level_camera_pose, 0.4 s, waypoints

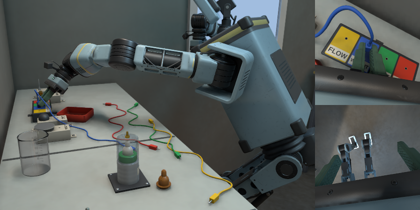R 205 255 1579, 0 100 0, 49 0 87, 110. L -464 354 1207, -57 70 -42, -59 0 81, 10. Base. Camera 1273, 0 29 96, 100 -1 0
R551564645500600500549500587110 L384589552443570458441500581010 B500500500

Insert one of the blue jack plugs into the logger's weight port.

L384588552443571458441500581000
